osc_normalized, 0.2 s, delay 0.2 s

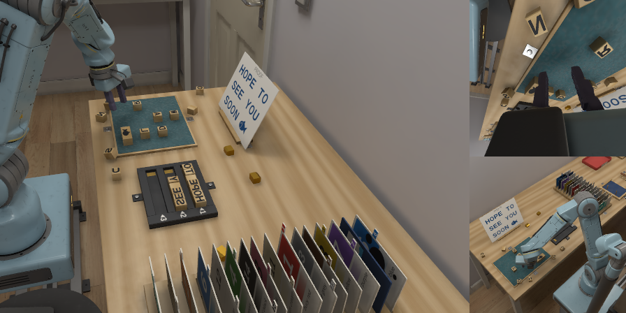R 329 243 58, 14 -4 -99, 68 73 7, 34. Camera 302 -829 632, 27 77 -58, 95 -30 5

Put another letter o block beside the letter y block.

[-0.045, 0.156, -0.036, -0.004, -0.017, 0.104, 0.05]
